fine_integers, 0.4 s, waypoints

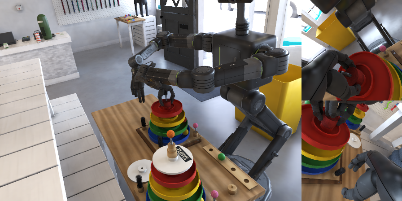R 480 -274 203, 0 0 -100, 40 92 0, 49, tips 15 15 124, 23 79 125, 6 79 125, -10 41 66, -21 39 60. L 401 -112 222, 0 0 -100, 100 8 0, 37, tips 15 -21 124, 24 -73 126, 6 -73 126, -10 -43 56, -22 -41 51. Base. Camera 890 879 845, -33 -81 -48, -90 42 -10
47985,-27355,20277,6423,30734,24,4936,1511,1462,12440,2340,7874,12546,601,7922,12527,-991,4067,6604,-2098,3874,5955,40102,-11204,22245,21308,23060,-65,3702,1545,-2086,12449,2432,-7273,12557,601,-7302,12557,-993,-4255,5607,-2173,-4143,5114,0,0,0

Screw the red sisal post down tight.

47985,-27358,20279,6427,30734,22,4931,1523,1461,12434,2339,7825,12542,599,7965,12517,-1007,4040,6619,-2141,3867,5969,40077,-11211,22338,14875,27658,-28,4334,1521,-1709,12459,2461,-7554,12564,603,-7562,12560,-1008,-4243,5614,-2135,-4143,5113,-13,7,-1
